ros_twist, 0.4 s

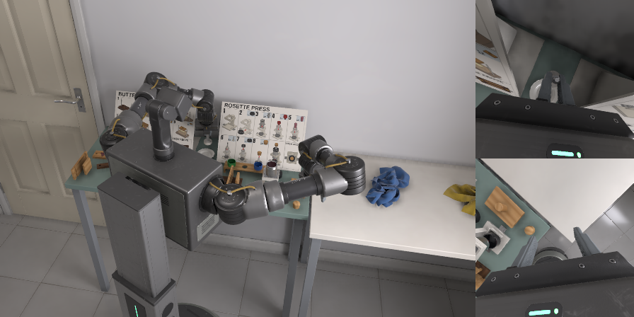R 540 -342 153, 30 -6 -95, -17 -99 1, 72. L 674 325 110, 40 30 -86, 60 -80 0, 13. Base. Camera -741 -832 1368, 65 45 -61, 57 -82 1

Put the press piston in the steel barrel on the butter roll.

right_twist: {linear: {x: 0.000, y: 0.000, z: 0.000}, angular: {x: 0.00, y: 0.00, z: 0.00}}
right_gripper: {position: 0.072}
left_twist: {linear: {x: -0.085, y: -0.053, z: 0.156}, angular: {x: 0.00, y: 0.00, z: 0.00}}
left_gripper: {position: 0.000}
cmd_vel: {linear: {x: 0.000, y: 0.000}, angular: {z: 0.000}}
